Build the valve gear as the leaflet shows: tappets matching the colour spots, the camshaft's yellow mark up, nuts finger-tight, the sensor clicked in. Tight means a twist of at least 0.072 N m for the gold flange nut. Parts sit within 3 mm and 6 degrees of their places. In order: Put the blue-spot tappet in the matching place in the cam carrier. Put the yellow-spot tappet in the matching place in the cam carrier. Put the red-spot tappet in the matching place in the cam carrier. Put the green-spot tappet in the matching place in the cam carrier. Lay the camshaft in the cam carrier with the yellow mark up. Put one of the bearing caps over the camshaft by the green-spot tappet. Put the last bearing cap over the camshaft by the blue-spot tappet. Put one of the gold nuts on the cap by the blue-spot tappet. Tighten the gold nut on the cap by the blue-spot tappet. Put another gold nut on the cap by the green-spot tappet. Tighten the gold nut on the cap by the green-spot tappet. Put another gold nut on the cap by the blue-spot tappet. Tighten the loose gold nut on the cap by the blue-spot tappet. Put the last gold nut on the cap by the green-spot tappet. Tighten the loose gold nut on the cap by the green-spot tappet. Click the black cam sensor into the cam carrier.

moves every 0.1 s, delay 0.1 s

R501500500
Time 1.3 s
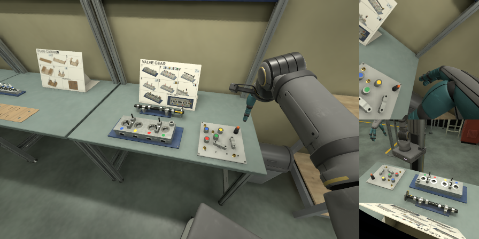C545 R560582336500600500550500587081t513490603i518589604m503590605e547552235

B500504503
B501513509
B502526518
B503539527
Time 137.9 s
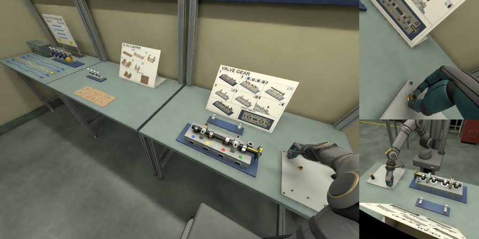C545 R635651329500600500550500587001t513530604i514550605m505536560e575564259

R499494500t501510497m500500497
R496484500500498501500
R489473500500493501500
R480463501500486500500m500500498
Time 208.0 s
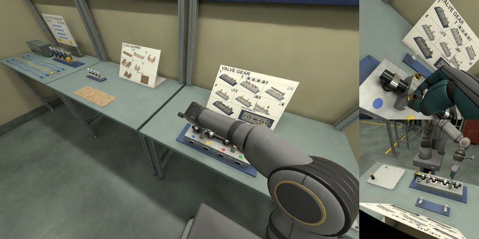C545 R528627351498600499577502564002t513529604i513550605m506538553e549559264

R501498500500558498500t503512496i502490497
R501499500500533498500t502505499i501496499
R501499500500506499500t501500500i500501500
R502499500500475499500t501499500
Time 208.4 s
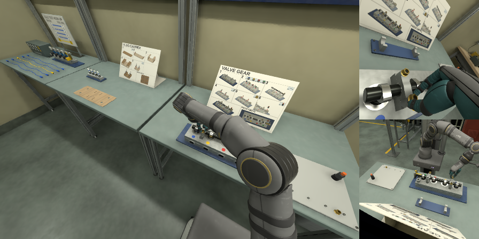C545 R528627351500600500599500512003t512528605i514550605m506538553e543569278

R502498500500451500500t501498500i500502500
R502499500500435500500t501498500i500502500
R501499499500428500500t500497500i499504500
R500500498500425500500t500497499i500502500
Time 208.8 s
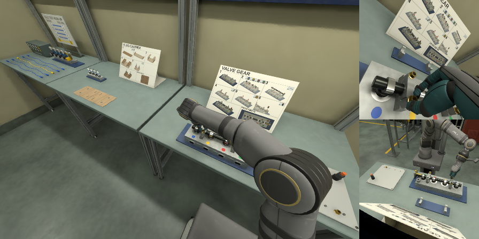C545 R528627352500600500581501559007t513525605i513552605m506538553e546563270

R500500498500424501500i500501500e519483458
R501500499500426501500t500498500i500501500m500499502
R502500500501428501500t500499500m500499505
R501499501501429501500e559514507
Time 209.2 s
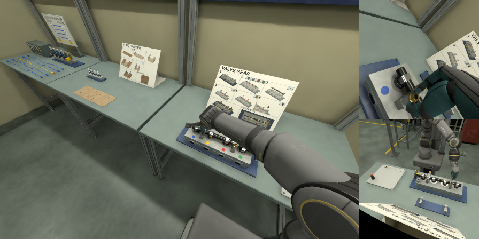C545 R527627351500600498511502599011t513522604i513555605m506537554e552556256

R501498502502428502500i500501500m500500505
R502496502501426502500m500500502
R503495502501425503500m499500502
R503495501500424503500m499500502
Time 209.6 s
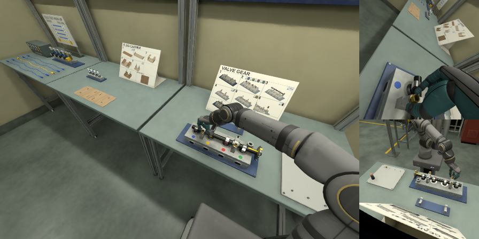C545 R527627351502600499437502577011t513522604i513556605m506537559e572563261

R502498501500424502500m499500504
R501501500499436502500t500505500i500496500m500500503
R501502499499455502500
R501502499499475501500i500496500
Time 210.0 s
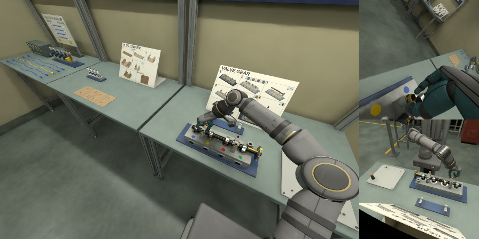C545 R527626351501600501402501517010t513523604i513555605m505536562e583584277

Rt500504500i500496500
Rt500504500i500495500
Rt500502500i499500500
Rt501504498i501495498
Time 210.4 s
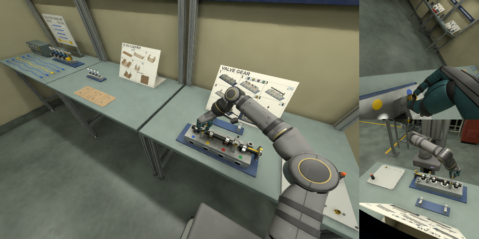C545 R528627351500600500400500496004t513528605i513552606m505537562e580588282

Rt501509497i502490496m500500497
R501500499500505500500t501512496i502486495
R501499500500525500500t501512496
R501499500500547500500m500500497e516469463
R501499499500565500500
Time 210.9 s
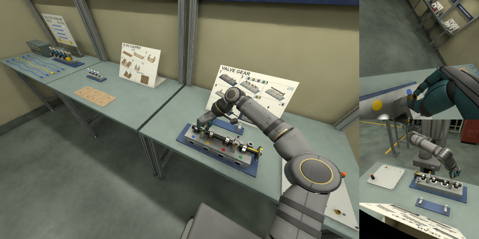C545 R528627351500600500400500502002t513529604i513550605m505537560e581587281

R501500499500572500500t501512496m500500497
R501500499500575501500m500500497
R501502499500574500500
R501502499501573500500
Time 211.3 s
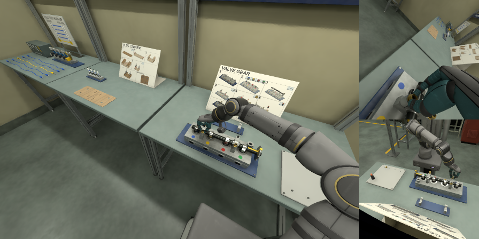C545 R527627351501600499427502568002t512529604i513550605m505537556e579570265

R501500499501571500500t502512496m500500498
R502498500502571500500
R502498500502571500500
R502498500503572499500m500501499
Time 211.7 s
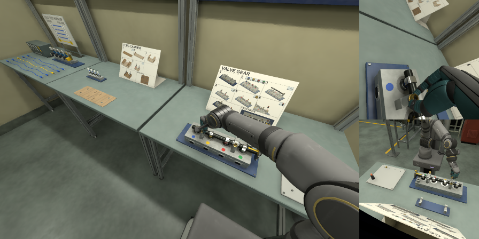C545 R528628351500600498488502599002t512529604i513550605m505537554e555556256

R502498501502574498500
R501498501502575498500e483524549
R501498501501575498500
R501498500501568498500
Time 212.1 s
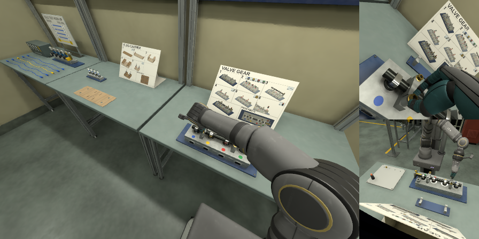C545 R528627351499600499570502572002t513529604i513549605m505538553e548559264

R501499499500557498500t502511497i501491497
R501499499500533498500t501505499i500496499
R501499499500506499500t501500500i500501500
R501499500500475499500t501499500i500501500
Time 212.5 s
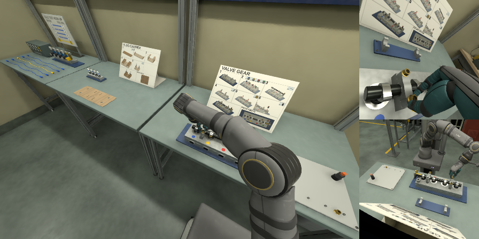C545 R528627351499600500598501518003t512528604i513549605m505538553e542569278

R501499500500450500500t501498500i500502500
R501499500500435500500i500502500
R501499499500428500500t500497500i500503500
R501499498500425500500e520475450
